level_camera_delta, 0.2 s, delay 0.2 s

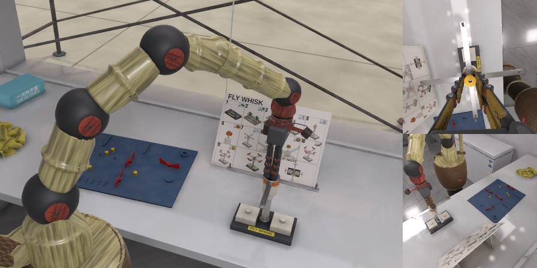R 263 845 1086, 0 100 1, -41 1 -91, 29. Base. Camera 1094, 2 55 83, 100 -4 0

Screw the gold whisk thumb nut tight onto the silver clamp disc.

R501500499500603501490 B500500500
